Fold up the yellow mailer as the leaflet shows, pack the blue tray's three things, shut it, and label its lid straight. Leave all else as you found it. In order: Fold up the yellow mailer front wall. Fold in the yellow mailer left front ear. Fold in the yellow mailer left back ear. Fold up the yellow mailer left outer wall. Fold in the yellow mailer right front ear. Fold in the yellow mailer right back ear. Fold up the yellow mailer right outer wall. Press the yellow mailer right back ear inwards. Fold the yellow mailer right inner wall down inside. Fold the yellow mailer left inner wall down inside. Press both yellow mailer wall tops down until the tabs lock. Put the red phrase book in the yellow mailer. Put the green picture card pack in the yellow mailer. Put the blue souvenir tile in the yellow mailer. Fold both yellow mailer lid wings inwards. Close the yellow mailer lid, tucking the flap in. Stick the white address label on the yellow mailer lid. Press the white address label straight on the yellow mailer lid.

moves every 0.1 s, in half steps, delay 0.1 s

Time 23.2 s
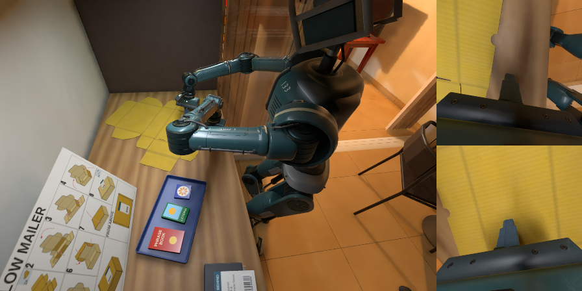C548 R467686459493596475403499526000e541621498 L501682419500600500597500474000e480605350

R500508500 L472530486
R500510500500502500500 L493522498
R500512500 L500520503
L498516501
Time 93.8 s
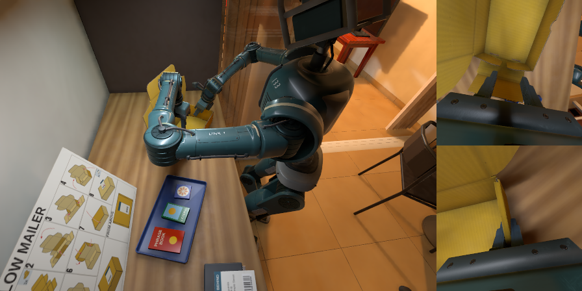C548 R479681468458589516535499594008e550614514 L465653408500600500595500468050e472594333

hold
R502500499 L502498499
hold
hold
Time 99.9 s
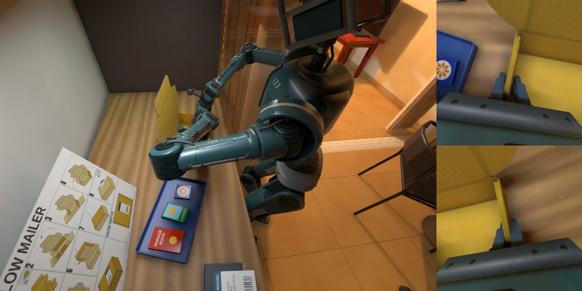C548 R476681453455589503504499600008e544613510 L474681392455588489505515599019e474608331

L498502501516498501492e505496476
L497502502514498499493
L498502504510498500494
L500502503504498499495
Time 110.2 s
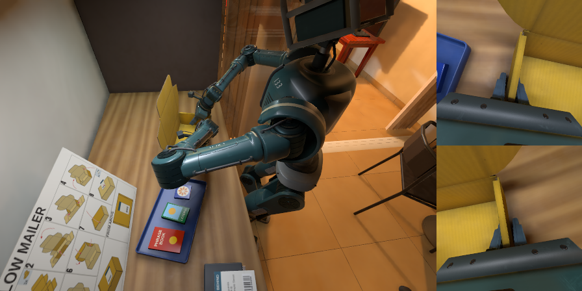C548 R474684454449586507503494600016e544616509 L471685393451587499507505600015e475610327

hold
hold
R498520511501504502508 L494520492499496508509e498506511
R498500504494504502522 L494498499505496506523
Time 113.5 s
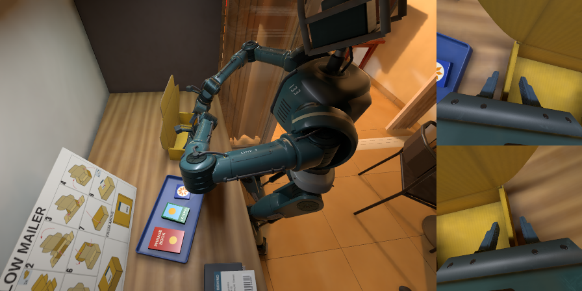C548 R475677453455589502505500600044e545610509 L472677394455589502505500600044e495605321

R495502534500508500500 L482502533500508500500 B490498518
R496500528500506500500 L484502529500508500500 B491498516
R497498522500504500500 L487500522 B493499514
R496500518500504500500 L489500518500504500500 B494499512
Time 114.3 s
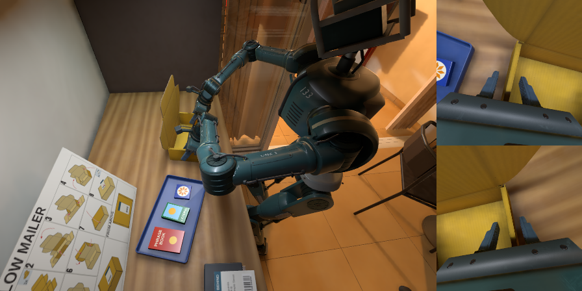C548 R475677452455589502505500600044e545609507 L472677394455589501504501600044e506606321

hold
hold
R500456500 L502454499
R500416500500498500500 L501412494
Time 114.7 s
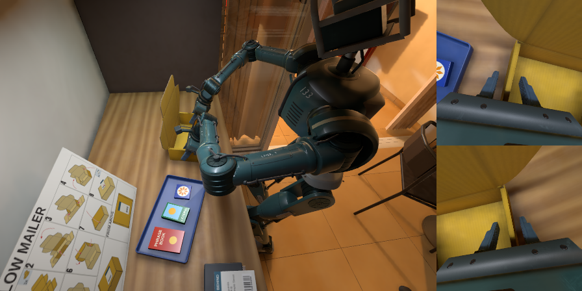C548 R475677452455589502504500600044e545609508 L472677394455589502505500600044e506606321

R504412502499488496500 L507408470
R506434505499478488500e505480506 L514432442499500496540e516456438
R508448514498472484500e512468513 L517466418499502488540e527472418
R510456520498468484500e515462517 L519492401498502484540e537486408
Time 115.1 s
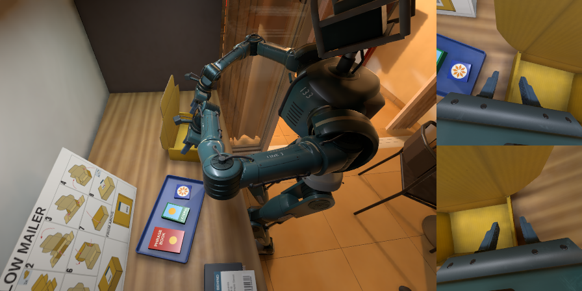C548 R475661453459591498496501600044e547603510 L474660388456590502505500600046e508596313

R515462527498468484500e508480507 L520504396498502484500e547494408
R520470530498468484500e518486514 L518508397498502484500e553498414
R522474533498468484500e514490512 L508510397499504481500e555498422
R523476535498468484500e514488512 L496510396499504481500
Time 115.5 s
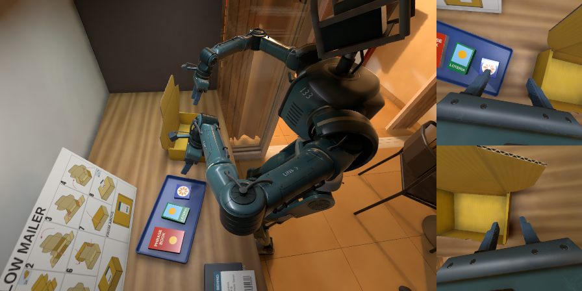C548 R478652459472595488472504596044e551597514 L478660365467594502506500600082e518595293

R523478538497468482500 L481512397500502483500
R523478538498466484500 L471512400498502484500
R525480537498466484500 L468516402498502484500
R522480533498470484500 L469518404500502483500
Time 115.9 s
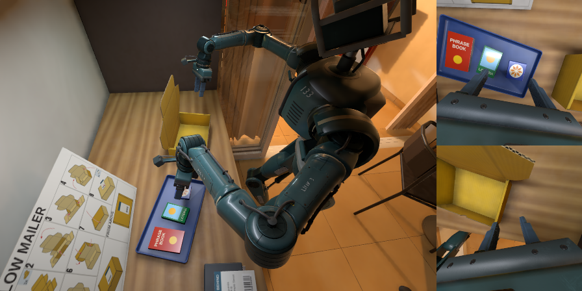C548 R484647467488598481451511586044e554595516 L474662343479598502509500600086e528595281

R513486520500482490500 L476526403497502482500
L485532402497502482500
L492536404498504484500
R500502500500500500500 L493534413499504486500
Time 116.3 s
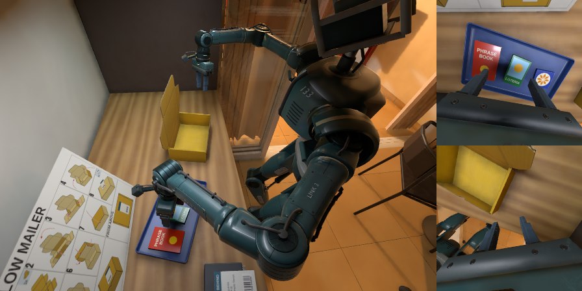C548 R487644471499598479440516578044e555594516 L469668321493600501510500599086e533597277

L497522445
L499508478
R500500500
hold
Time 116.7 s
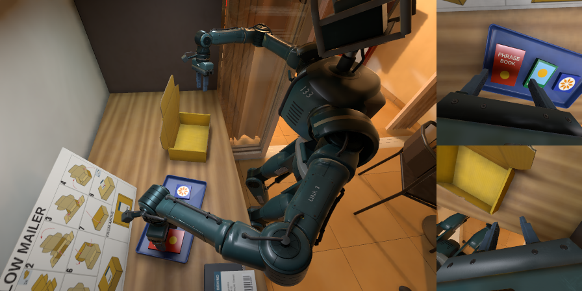C548 R487644471499598479440516578044e555594516 L468673309500600501512499599086e534599276

hold
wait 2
R500498500
hold
R498498501
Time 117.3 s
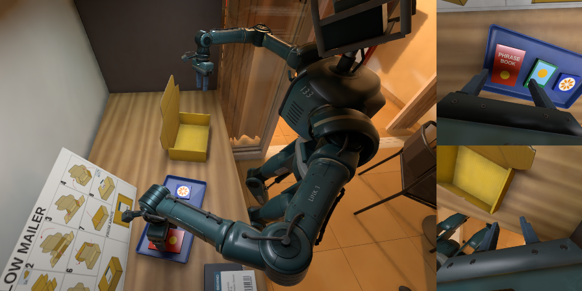C548 R487644471499598479440516578044e554594516 L468673309499600500512500599086e534599276

hold
R500500500
L499504498499500498495
L495526496499502498500
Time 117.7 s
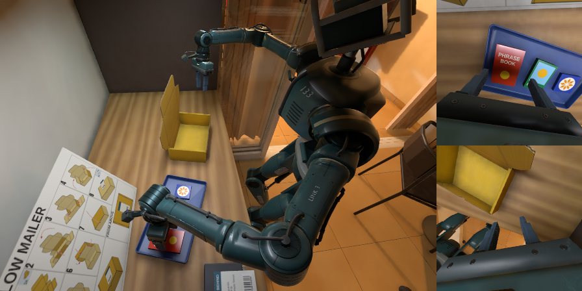C548 R487644471499598479440516578044e554594516 L468673309499600500512500599085e534599276

L492548493e487508510
Re500500500 L495548494500502500500
L499534498
L500528500
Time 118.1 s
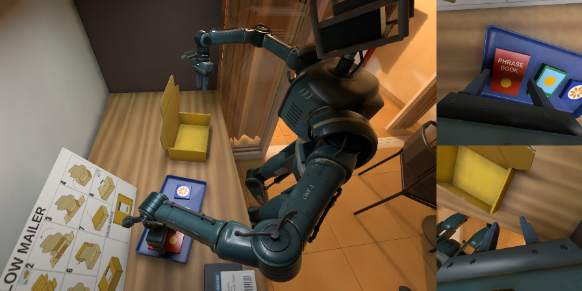C548 R486643471499598479440516578044e554595516 L467681308500600500514500599081e532600278

L500526500
L500516500
L500510500
hold
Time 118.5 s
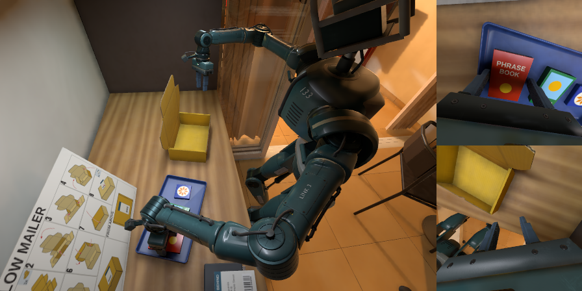C548 R486644471499598479440516578044e554594516 L467686308500600500514500599081e531602279

hold
hold
L500500500500500500494
hold
L500500500500500500494
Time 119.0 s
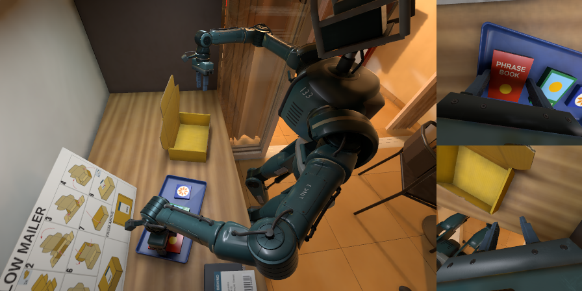C548 R487644471499598479440516578044e554594516 L467686308500600500514500599075e531602279

hold
L500500500500500500494
hold
L500500500500500500494
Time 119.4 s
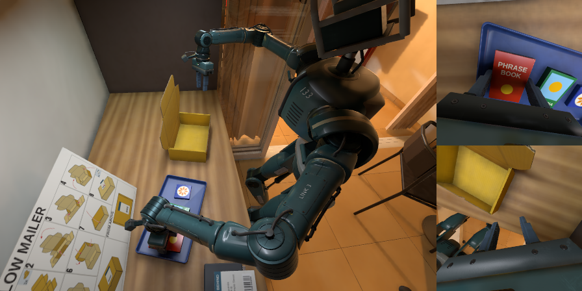C548 R487644471499598479440516578044e554594516 L467686308500600500514500599069e531602279

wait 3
L500454500
L502412506
L511410532
L517432560500498500500
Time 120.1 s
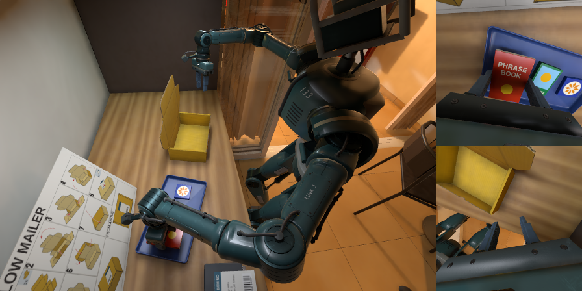C548 R487644471499598479440516578044e554594516 L468674309500600500513500599069e533599277

L519456583
L523476595502496499500
L525484601
L525484601500498500500e466488535
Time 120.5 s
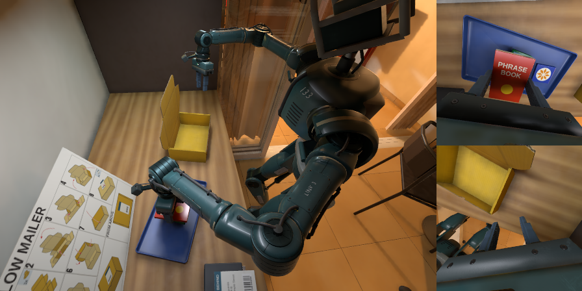C548 R487644471499598479440516578044e554594516 L472666327500600500511500599069e530596279

L526482603499498498500
L525482601
L522486601500498500500
L516488603500496500500
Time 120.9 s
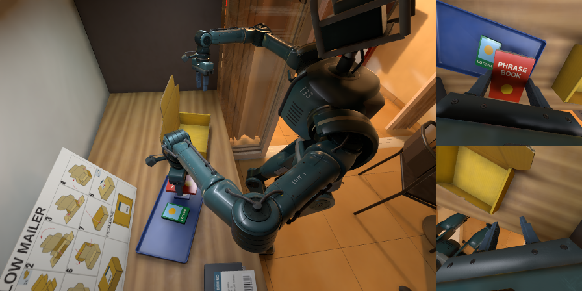C548 R487644471499598479440516578044e554594516 L478662350500600500510500600069e522594288

L507492604e453492572
L497496604502498499500
L493498605501498502500
L496500605501496502500
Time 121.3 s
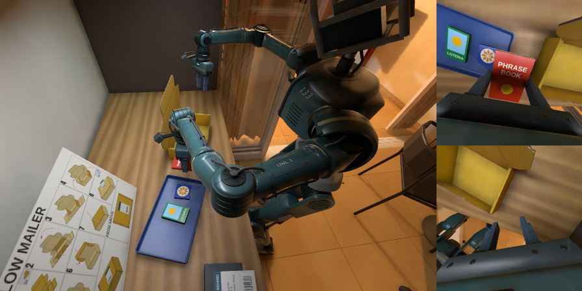C548 R487644471499598479440516578044e554594516 L479661373501600500507500600069e512593303

L494500604
L493500605500498500500e477500594
L493500605e482502600
L493504602e489506600
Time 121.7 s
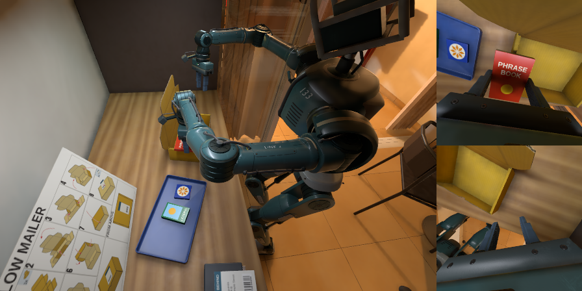C548 R487644471499598479440516578044e554594516 L477661396500600499505501600069e505595324

L495534581e498522578
L497566557e503538558
L497590530e504548539
L498598507e506552515
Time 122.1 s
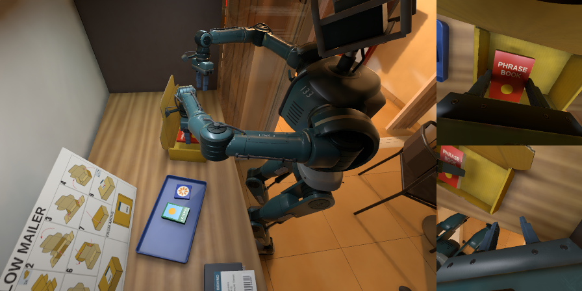C548 R486644471499598479440516578044e554593516 L477670412500600500505500600069e504599342

L499572498e505540506
L498540497e504520499
L499526498
L500524500500500500510
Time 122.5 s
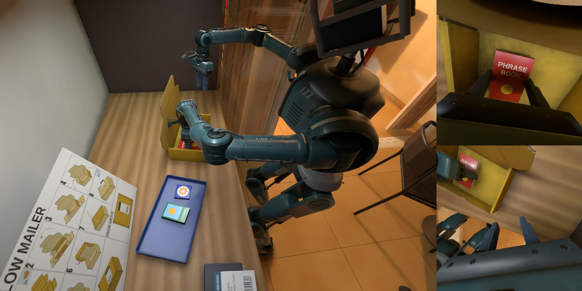C548 R487644471499598479440516578044e554594516 L476684412500600500505500600069e505607345

L500514500500500500509
hold
hold
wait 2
L500458500
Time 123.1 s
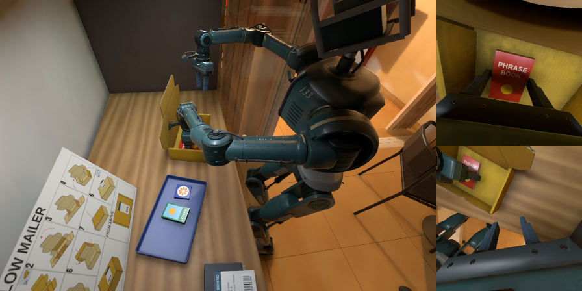C548 R487644471499598479440516578044e554594516 L476686412500600500505500600078e505609346

L502414499
L500396497e493442483
L501402492500500500495e494442482
L503420468500502500500
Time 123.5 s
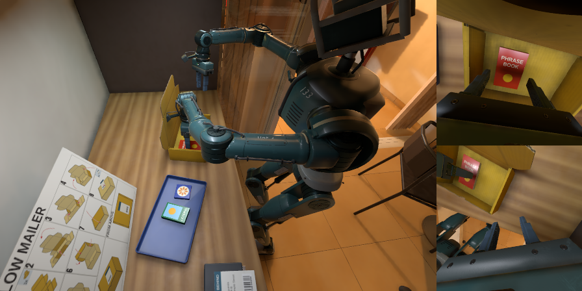C548 R487644471499598479440516578044e554594516 L476672412500600500505500600078e504601343

L505442436499506498500
L506468414499506498500
L506492404502506499500
L505504399502506499500e517494405
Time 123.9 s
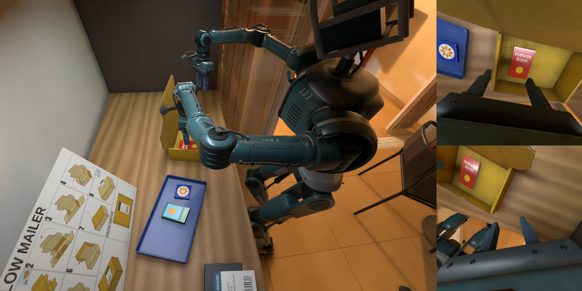C548 R487644471499598479440516578044e554595516 L477658400499600500508500600073e504594330

L507506398499506498500
L506504401499506498500
L506506401499506498500
L504506400500506500500
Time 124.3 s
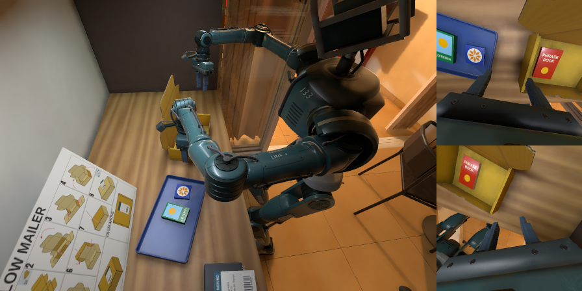C548 R487644471499598479440516578044e554594516 L479659378500600500513500599073e509593309

L499508401500506500500e541496428
L480516408500506500500
L461526414500506500500
L466536413499506498500
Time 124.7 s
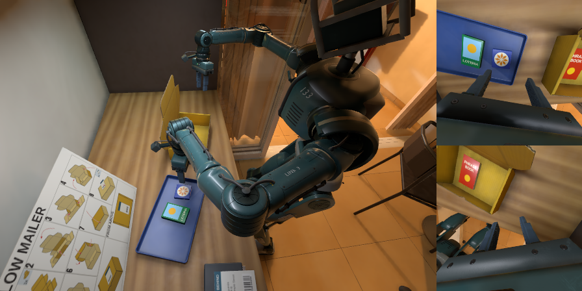C548 R487643471499598479440516578044e554594516 L477661356500600501518499598073e518594293

L479536411497506500500
L489534411498506501500
L494530418500506500500
L495520446
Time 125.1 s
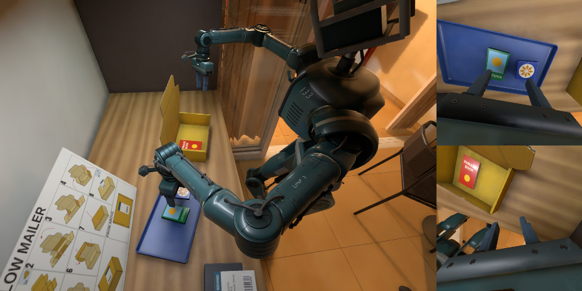C548 R487644471499598479440516578044e554594516 L472669337500600500523500597073e524598285

L497508480
hold
L500500500
hold
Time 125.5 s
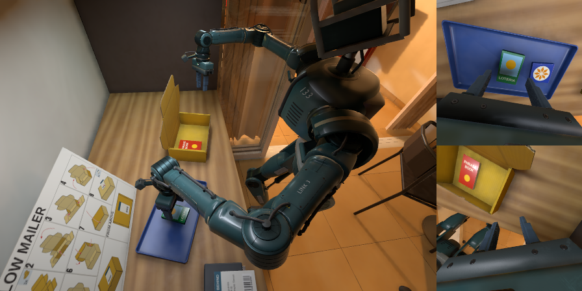C548 R487644471499598479440516578044e554594516 L471671330500600500524500597073e527599282

hold
L500530503500502500500e495504506
L500556503e493512508
L501556502
L500538500
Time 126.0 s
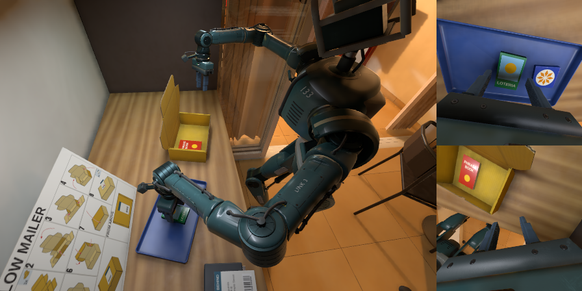C548 R487644471499598479440516578044e554594516 L472679330501600500525500597073e526600283

L500530500
L500528500
L500518500
hold
